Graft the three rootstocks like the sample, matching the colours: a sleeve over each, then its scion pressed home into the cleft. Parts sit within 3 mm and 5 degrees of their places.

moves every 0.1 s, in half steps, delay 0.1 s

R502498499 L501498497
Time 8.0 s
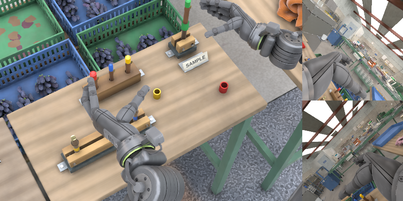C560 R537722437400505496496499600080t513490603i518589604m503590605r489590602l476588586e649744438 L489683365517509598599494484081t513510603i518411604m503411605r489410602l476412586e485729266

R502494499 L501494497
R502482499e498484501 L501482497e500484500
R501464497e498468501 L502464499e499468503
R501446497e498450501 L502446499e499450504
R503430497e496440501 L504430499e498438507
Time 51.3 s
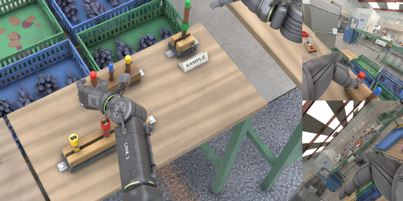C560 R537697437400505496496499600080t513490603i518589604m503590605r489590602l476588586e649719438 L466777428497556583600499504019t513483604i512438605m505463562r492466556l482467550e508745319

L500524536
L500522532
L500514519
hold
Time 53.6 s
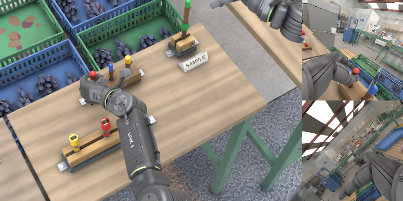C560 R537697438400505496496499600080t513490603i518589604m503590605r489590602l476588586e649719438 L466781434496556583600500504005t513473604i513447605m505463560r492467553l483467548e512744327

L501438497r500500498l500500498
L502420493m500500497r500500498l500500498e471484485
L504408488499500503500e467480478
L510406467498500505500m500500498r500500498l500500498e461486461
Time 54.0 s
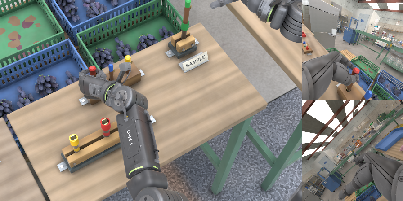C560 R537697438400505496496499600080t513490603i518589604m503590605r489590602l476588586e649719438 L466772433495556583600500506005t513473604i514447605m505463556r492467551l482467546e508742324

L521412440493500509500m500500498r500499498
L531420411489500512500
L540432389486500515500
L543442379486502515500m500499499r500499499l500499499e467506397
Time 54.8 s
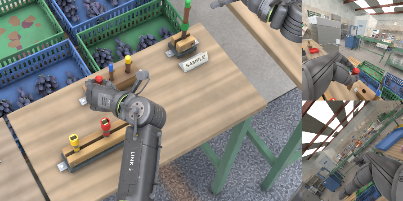C560 R537697437400505496495499600080t513490603i518589604m503590605r489590602l476588586e649719438 L474751407488563577599514504006t513473604i514447605m506462553r492465548l482466543e498742299

L520478442496500506500
L514484461
L507490477
hold
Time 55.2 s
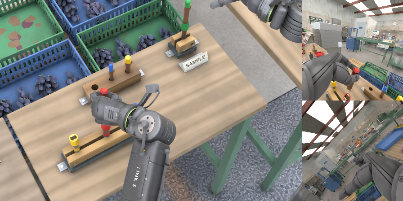C560 R537697437400505496496499600080t513490603i518589604m503590605r489590602l476588586e649719438 L477748398485565575598517504006t514473604i514447605m506462553r492464547l482465543e497742293

hold
hold
hold
Ll501501501
hold
hold
Ll501501501
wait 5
L504500499
L506502498
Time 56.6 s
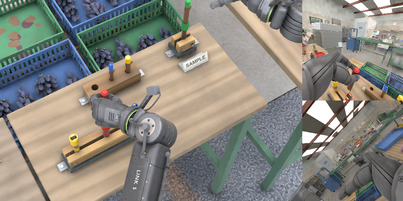C560 R537697437400505496496499600080t513490603i518589604m503590605r489590602l476588586e649719438 L477748398486565575598517504006t514473604i514447605m506462553r492464547l483467544e497742292

L509504497498500501500
L511504496499500503500
L513504495
L513506495
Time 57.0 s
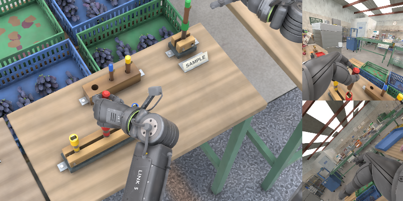C560 R537697437400505496496499600080t513490603i518589604m503590605r489590602l476588586e649719438 L479748397485565574598518504006t514473604i514447605m506462553r492464547l483467544e497742293

L514506497
L512506498
L511506501
L510506503
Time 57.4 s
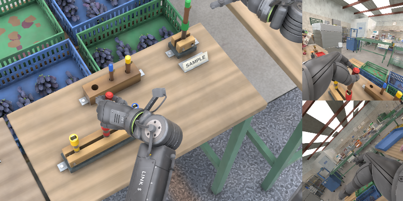C560 R537697437400505496496499600080t513490603i518589604m503590605r489590602l476588586e649719438 L480750397485565574598518504006t514473604i514447605m506462553r492464547l483467544e498743293

L510506503
L510506503
L507506502
L501508497
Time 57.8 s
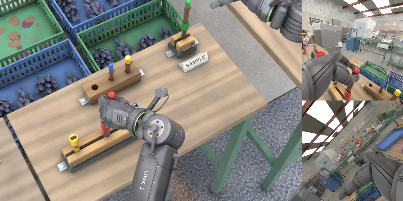C560 R537697437400505496496499600080t513490603i518589604m503590605r489590602l476588586e649719438 L482751398485565574598518504006t514473604i514447605m506462553r492464547l483467544e499744293

L496508495503500497500
L493508492504500494500
L490506491506500492500
L490508491507500489500
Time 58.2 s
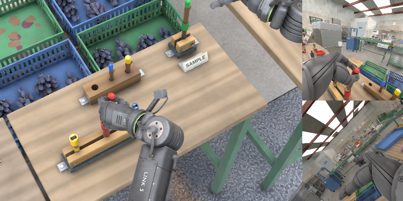C560 R537697437400505496496499600080t513490603i518589604m503590605r489590602l476588586e649719438 L481752398486564575599516504006t514473604i514447605m506462553r492464547l483467544e499745292

L488508489507500489500
L489506491507500489500
L490506491507500489500
L490506491507500489500
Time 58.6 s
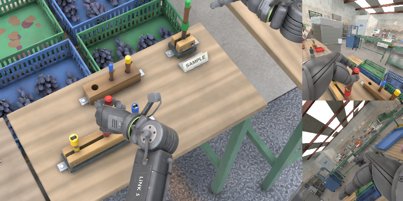C560 R537697437400505496496499600080t513490603i518589604m503590605r489590602l476588586e649719438 L479753397490562578599510505006t514473604i514447605m506462553r492464547l483467544e499745290

L490508491507498489500
L490508491505500490500e497494486
L490508491506500492500e497494486
L490508491507500491500
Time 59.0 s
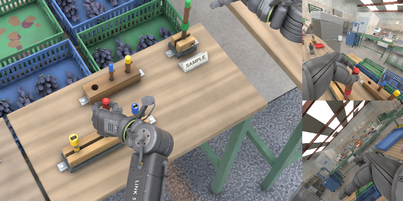C560 R537697437400505496496499600080t513490603i518589604m503590605r489590602l476588586e649719438 L478755396493560579600504505006t514473604i514447605m506462553r492464547l483467544e499745288

L493508492506500492500
hold
hold
hold
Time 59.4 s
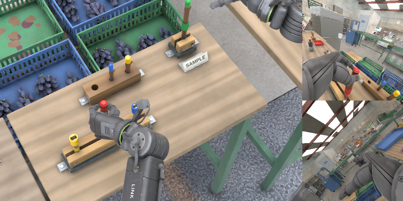C560 R537697437400505496496499600080t513490603i518589604m503590605r489590602l476588586e649719438 L477756395495559581600501505006t514473604i514447605m506462553r492464547l483467544e499744286

hold
L499492498
L499482498
L501466497
L501454497
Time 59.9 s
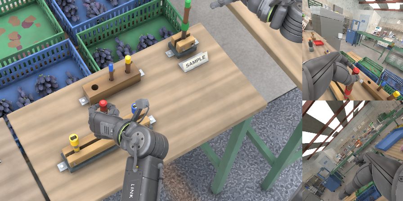C560 R537697437400505496496499600080t513490603i518589604m503590605r489590602l476588586e649719438 L476754395495559581600500505006t514473604i514447605m506462553r492464547l483467544e499744286

L504456499498500505500
L503464503493500511500
L506476506491500516500
L507484508488500521500
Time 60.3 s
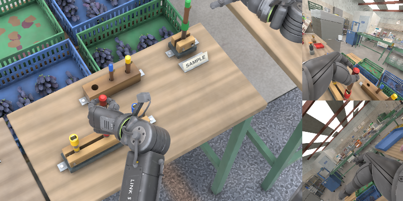C560 R537697437400505496496499600080t513490603i518589604m503590605r489590602l476588586e649719438 L477748395493560579600505505006t514473604i514447605m506462553r492464547l483467544e497742289

L507492508488500521500
L507494508489500518500e494494519
L506496506493500515500
L506496504493500511500
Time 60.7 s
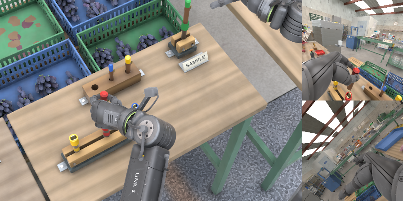C560 R537697437400505496496499600080t513490603i518589604m503590605r489590602l476588586e649719438 L477747397487564576599515505006t514473604i514447605m506462553r492464547l483467544e497742292

L503498503496500508500
hold
hold
hold
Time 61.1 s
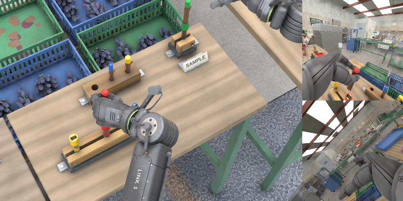C560 R537697437400505496496499600080t513490603i518589604m503590605r489590602l476588586e649719438 L478747398484565575598519504006t514473604i514447605m506462553r492464547l483467544e497741293

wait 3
L501500497
L505502496
L507506495
L509508495
L509508495
L509510495497500499500
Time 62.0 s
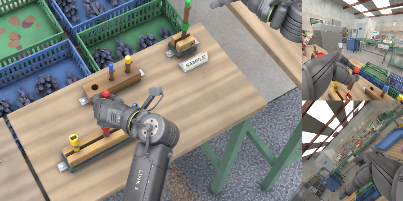C560 R537697437400505496496499600080t513490603i518589604m503590605r489590602l476588586e649719438 L478748397484565575598519504006t514473604i514447605m506462553r492464547l483467544e497742292

L509510497
L508508499
L509508501500500500500
L510506503
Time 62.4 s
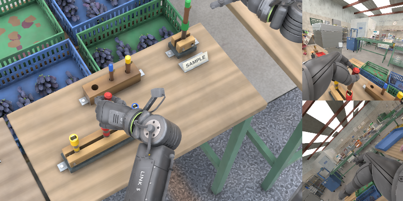C560 R537697437400505496496499600080t513490603i518589604m503590605r489590602l476588586e649719438 L480750397485566574598518504006t514473604i514447605m506462553r492464547l483467544e498743293

L510506503
L510506503
L507506502
L502508499501500497500
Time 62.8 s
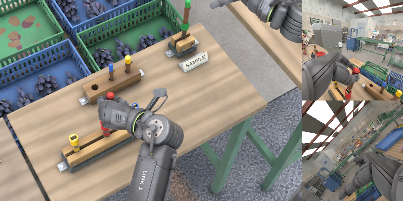C560 R537697437400505496496499600080t513490603i518589604m503590605r489590602l476588586e649719438 L481751398485565574598518504006t514473604i514447605m506462553r492464547l483467544e498744293

L496508495502500495500
L493508492506500492500
L490506491506500492500
L490506489507500491500
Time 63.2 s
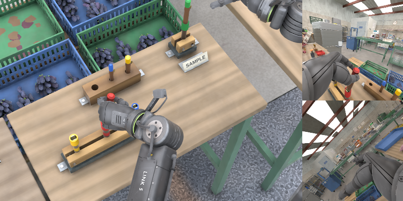C560 R537697437400505496496499600080t513490603i518589604m503590605r489590602l476588586e649719438 L481752398486565575599516504006t514473604i514447605m506462553r492464547l483467544e499744292

L490506491507500491500
L490508491507500489500
L490508491507500489500
L489508491507500489500
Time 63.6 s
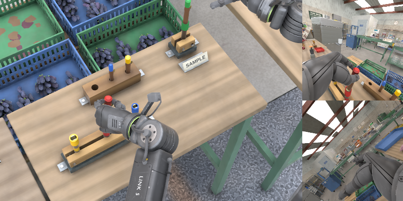C560 R537697437400505496496499600080t513490603i518589604m503590605r489590602l476588586e649719438 L479753397490563577599510505006t514473604i514447605m506462553r492464547l483467544e499745290

L489508491505500490500
L490508491506500492500e496494489
L490508491506500492500
L490508491507500489500
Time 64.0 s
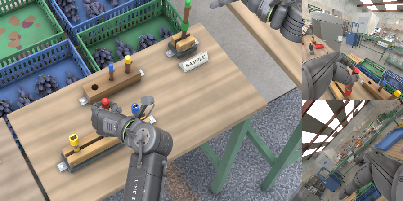C560 R537697437400505496496499600080t513490603i518589604m503590605r489590602l476588586e649719438 L477755396493561579600505505006t514473604i514447605m506462553r492464547l483467544e499744288

L492506490
L495504493504500494500
hold
hold
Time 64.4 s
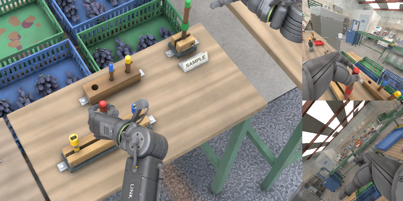C560 R537697437400505496496499600080t513490603i518589604m503590605r489590602l476588586e649719438 L476756395496559581600500505006t514473604i514447605m506462553r492464547l483467544e499744286

hold
L499498498t501492498i501508498l500501501
L499496498t500497499i500503499
L501488497t500501500i500499500l500499500
L501480497t500501500i500499500l500499499
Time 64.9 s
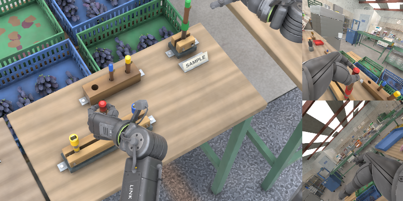C560 R537697437400505496496499600080t513490603i518589604m503590605r489590602l476588586e649719438 L476756395496559581600500505007t514474604i513446605m506462553r492464547l482467545e498744286

L501472497t500502500i500498500
L502468499t500502500i500498500
L506468500t500504500i500497500
L513472500t500505500m500501502r500500501l500500501
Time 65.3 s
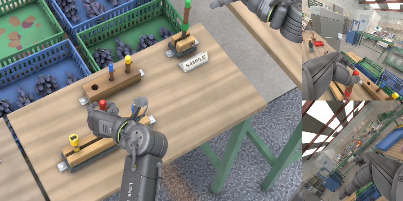C560 R537697437400505496496499600080t513490603i518589604m503590605r489590602l476588586e649719438 L476751395496558581600500505011t514476604i513443605m506462553r492464547l482467544e498743287

L520478502t499504500m500501505r500501503l501501502
L526484502i499499500m500501506l500501504
L524496502m500501506r500501506
L520506502t499501500m500500504l500500502
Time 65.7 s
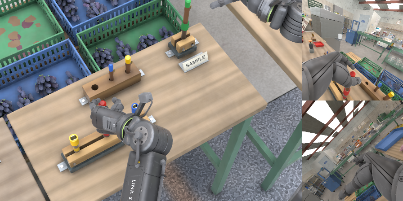C560 R537697437400505496496499600080t513490603i518589604m503590605r489590602l476588586e649719438 L479749395496558581600500505015t513480604i513441605m506464559r492465551l482468547e498743288

L513512500i500499500l501500501
L508514499m500500502l501500501
L504516499r500500502l500500501
L502518499m500500501l500500501e502502499
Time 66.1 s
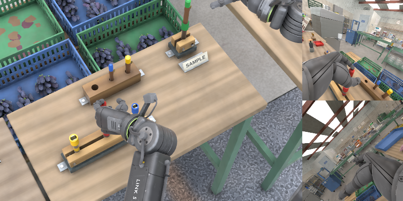C560 R537697437400505496496499600080t513490603i518589604m503590605r489590602l476588586e649719438 L481750396496558581600500505016t513481604i513441605m506464562r492466554l482468549e499744288

L499522498
L499522498i498499501l500500501
hold
hold
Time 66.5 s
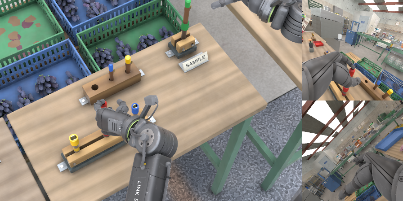C560 R538697437400505496496499600080t513490603i518589604m503590605r489590602l476588586e649719438 L481751395495557582600502505016t513481604i515441605m506464562r492466555l482468550e499744288

Li497498501
Lr500501500
hold
L499520503i496497500
L499518503t500499500i496500500
L500506500i497499500
L500496500
L494488506i496499500
